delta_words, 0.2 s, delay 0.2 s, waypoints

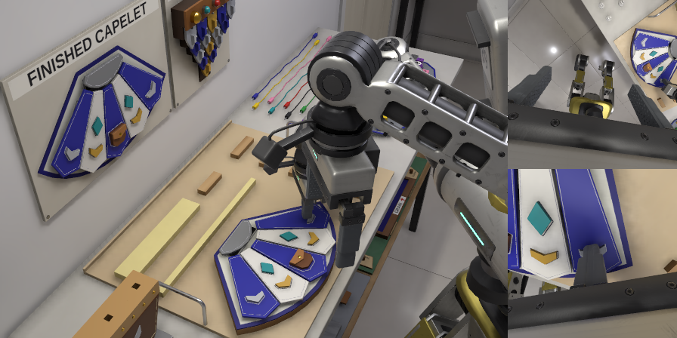R 116 923 983, 0 100 0, -20 0 98, 0. L 89 500 517, 0 100 0, -21 0 98, 110. Base. Camera 1800, 0 63 78, 100 0 0

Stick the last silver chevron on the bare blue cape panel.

R left 1 up 32 near 1 tipaway 0 L left 1 away 1 B500500500
